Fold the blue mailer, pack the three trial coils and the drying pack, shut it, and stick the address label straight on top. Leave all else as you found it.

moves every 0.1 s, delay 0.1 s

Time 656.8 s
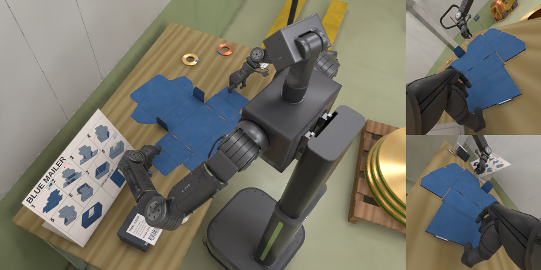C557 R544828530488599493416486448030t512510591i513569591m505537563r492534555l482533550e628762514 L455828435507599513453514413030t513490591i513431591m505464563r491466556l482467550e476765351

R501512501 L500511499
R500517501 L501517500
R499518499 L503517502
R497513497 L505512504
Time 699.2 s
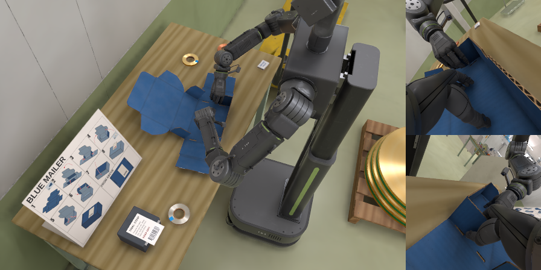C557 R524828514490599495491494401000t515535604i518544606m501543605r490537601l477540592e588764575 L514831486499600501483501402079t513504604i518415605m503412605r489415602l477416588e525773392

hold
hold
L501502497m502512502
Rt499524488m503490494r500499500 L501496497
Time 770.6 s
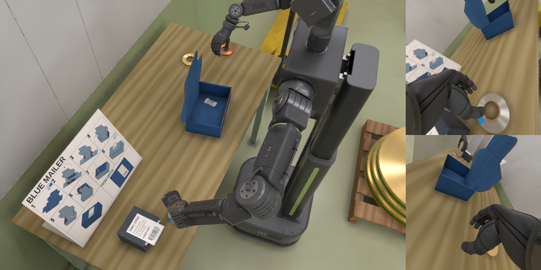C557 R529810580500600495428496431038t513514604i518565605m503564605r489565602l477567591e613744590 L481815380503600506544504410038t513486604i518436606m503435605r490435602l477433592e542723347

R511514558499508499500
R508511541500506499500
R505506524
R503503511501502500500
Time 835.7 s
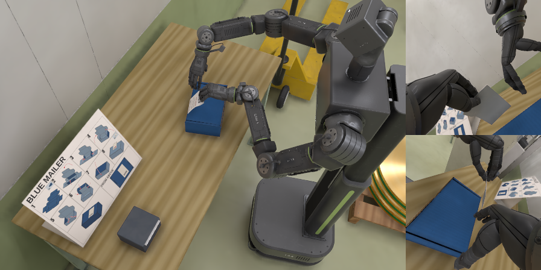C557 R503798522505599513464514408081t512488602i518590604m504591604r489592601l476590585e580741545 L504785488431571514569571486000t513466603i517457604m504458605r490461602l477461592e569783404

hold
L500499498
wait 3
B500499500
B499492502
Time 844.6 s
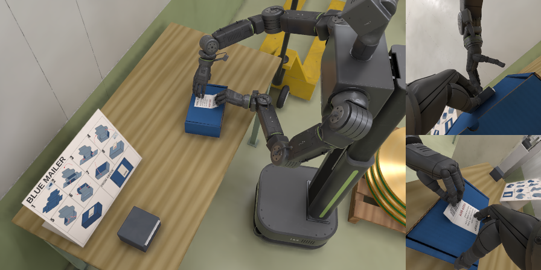C557 R507808517504599513466514407081t512488602i518590604m504591604r489592601l476589585e579747558 L521809502424562516561578486000t513467604i518458604m504459605r489461601l477461592e583787417

R501509499
R501507499
R501506499 Lm499502499r502505497
R501505499e496500497
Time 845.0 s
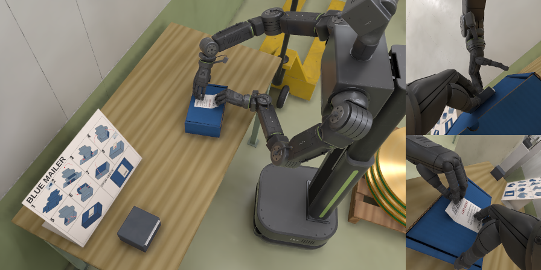C557 R507810517504599513466513407081t512488602i518590604m504591604r489592601l476590585e579748557 L521809502424562517561578486000t513467604i518458604m504459605r489461601l477461592e583787417

R501505499m499501500
R501505500m499502500 Lt499489496m500501500r501504498
R501504500501500499500
R503498499
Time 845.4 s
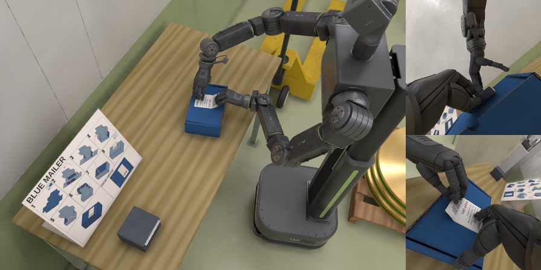C557 R507811516503599512466512407081t512488602i518590604m504591604r489592601l476590585e579748557 L522809502424562517561578486000t513467604i518458604m503458606r490461601l477461592e583787418

R506493498m499503501
R516492496
R526494495m500501500
R526501495m500499500
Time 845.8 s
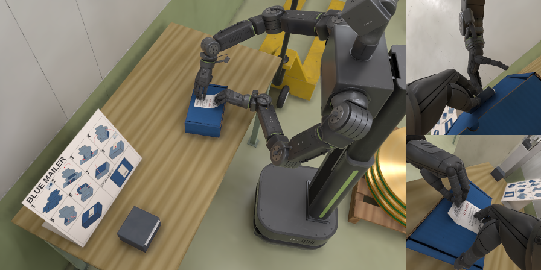C557 R511809516504599513466514407081t512488602i518590604m503594604r489592601l476590585e582747561 L521809502424562517561578486000t513467604i518458604m503458606r490461601l477461592e583787417

R517506497
R507508497
R502507498 L500500499
R501506499m501499500
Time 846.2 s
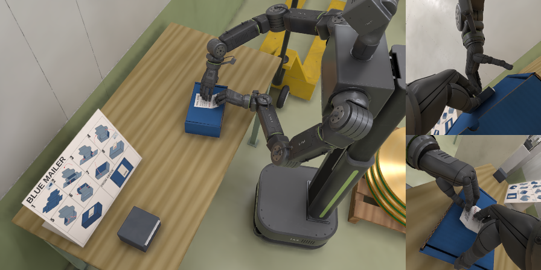C557 R515811515504599512466513407081t512488602i518590604m503592604r489592601l476590585e585748563 L521809502424562516561578487000t513467604i518458604m503458606r490461601l477461592e583787417

hold
hold
Lm501502498
hold
Rm501500502 Lt500492497i499504498m500502499r500503498
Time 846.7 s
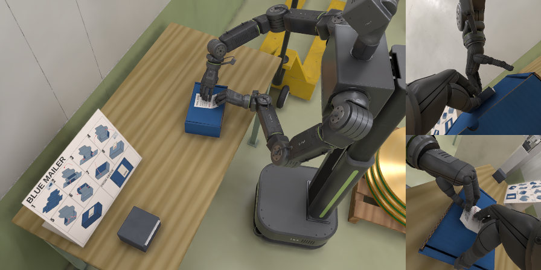C557 R515811515503599511466512407081t512488602i518590604m503592603r489592601l476590585e585748563 L522809502424562516561578486000t513467604i518458604m503458605r490461601l477461592e583787418

Lt500497499i500501499m500501500r500501499
Lt500501500i500499500m500499501r500499500l500499500
Lt500501500i500499500m500498500l500498500
Lt500502500i500498500m500497500r500498500l500497500
Lt500502500i500497500m499497500r500497500l500497500
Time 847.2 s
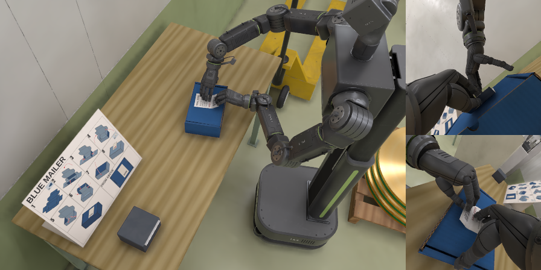C557 R515811515503599511466512407081t512488602i518590604m503592604r489592601l476590585e585748563 L522809502424562517561578487000t513469604i518457604m503458606r490460601l477460592e583787418

Lt500506500i501494501m500493500r500492500l500493500
Lt500507500i500493501m500491500r500490501l499488500
Lt499507500i499494501r500491501
Lt499505500l500493500
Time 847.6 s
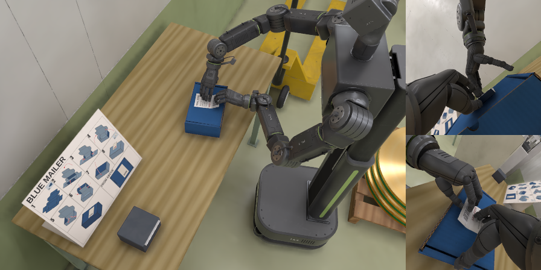C557 R515811515503599511466512407081t512488602i518590604m503592604r489592601l476590585e585748563 L522809502424562516561578487013t513475604i519451605m503449606r490451601l476450592e583787418

Lt499504500i499498500m500499500r499497500
L501498499
Rm501500501 L501497499t499501500
L501496499
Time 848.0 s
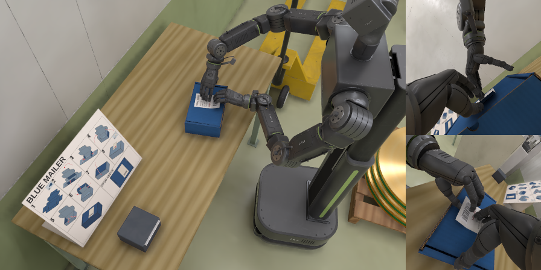C557 R515811515503599511466512407081t512488602i518590604m503592604r489592601l476590585e585748563 L521809502424562517561578487019t513479605i518448605m503447606r489447602l477446592e583787418

L501496498t499499499
L502496498t499498499
L504496498
L508495498t500497500
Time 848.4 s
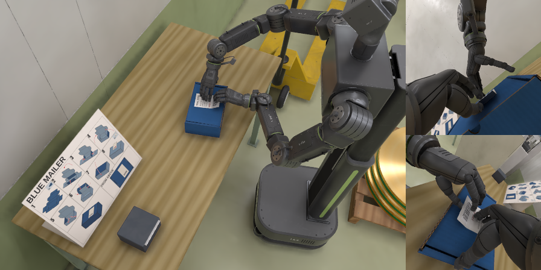C557 R515811515503599511466512407081t512488602i518590604m503592604r489592601l476589585e585748563 L522808502424562517561578487018t512478604i517448605m503447606r489447602l477445592e583787417

L512494497t501496501e510505496
L516493496e516508495
L518492494e517508492
L519491485500502499500
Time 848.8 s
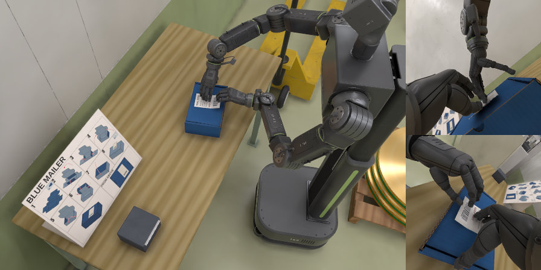C557 R515811515503599511466512407081t512488602i518590604m503592604r489592601l476590585e585748563 L525806501424563517561578487015t513475605i517448605m503447606r489447602l477445592e586788416

R502503499 L519490475499505497500
R503496499 L517490462498508495500
R508489498 L515490454497510493500
R521487496m502499501 L514490450497510492500
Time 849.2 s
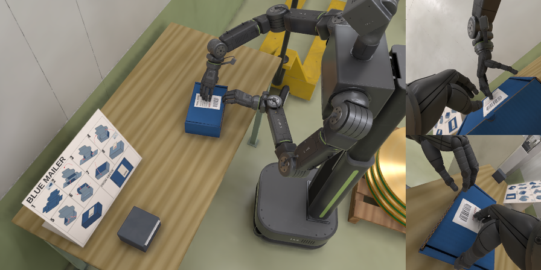C557 R516810515504599512466512407081t512488602i518590604m504592605r489592601l476589585e585748563 L532803493428566520563575482014t513474605i517448605m503447606r489447602l477445592e590790401

R533490494m500499500 L514489449497510492500e498486436
R531502495m499500499 L514489449497511493500e496481436
R520511496 L513490449497511493500e495475435
R508514498 L512490449497511492500e496470436
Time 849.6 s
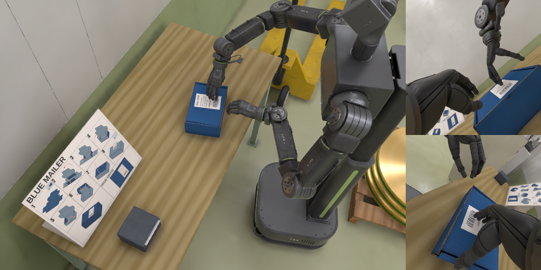C557 R525808514504599513466514407081t512488602i518590604m504591604r489592601l476590585e591747568 L537799476437573526567568470014t513474605i517448605m503447606r489447602l477445592e589785379

R502511498 L511491452497510492500e498466441
R500506499 L508493466498507495500e499473459
R501504500 L505497482
hold
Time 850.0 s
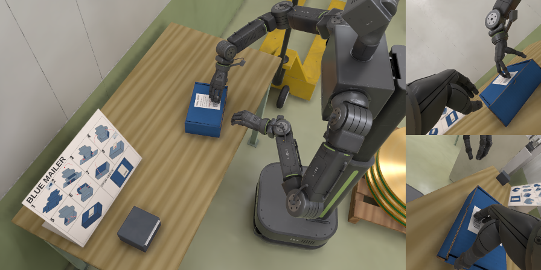C557 R526811513504599513466513407081t512488602i518590604m504591604r489592601l476590585e591748568 L541797462446578530568562462014t513474605i517448605m503447606r489447602l477445592e589776364

Rm500502501
Rm500502501
Rm500502501
hold
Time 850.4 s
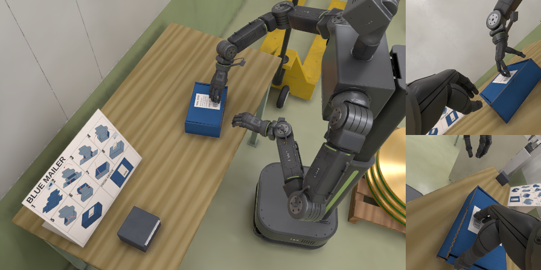C557 R526811513503599512466512407081t512488602i518590604m504591604r489592601l476590585e591748568 L541797461446579531568562461014t513474605i517448605m503447606r489447602l477445592e589775363

hold
R501493500m500503501 L500498496t500506500i500494500m500495500r500495500l500495500
R501484501 L501497493t500511500i500489500m500490500r500490500l500491500
R502474507500502500500e502485509 L501496490t500516500i500484500m500486500r501489501l500486500
R504469514499506501500m500499500 L502496489t500517500i500483500m500484500r501487501l499483499
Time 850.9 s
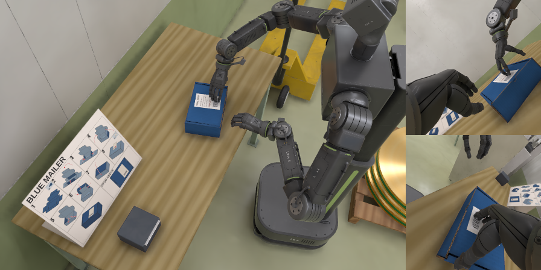C557 R525807514504599512466513407081t512488602i518590604m504594605r489592601l476589585e591746569 L541796459446579531568562461033t513483605i517437605m503438606r489438602l477436592e589774361

R508471526497510502500 L503496489t500514500i500487500m500487500r500487500l500487499
R510475535495514502500m500498499 L503496490r500489499
R511478541494516503500 L502496491l501497499
R511480544494517503500 L501496491r500497500
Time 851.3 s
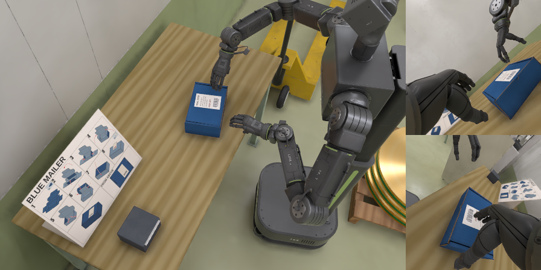C557 R528799522503600508455509411081t512488602i518590604m504592604r489592601l476590585e597742575 L542795456446579531568562461059t513497605i518425605m503425606r490425602l477423591e590772358

R511480544494517503500 L501496490
R511481541495516503500 L501496489
R508486528496511502500 L501496489500500500500
R505492514 L501496489
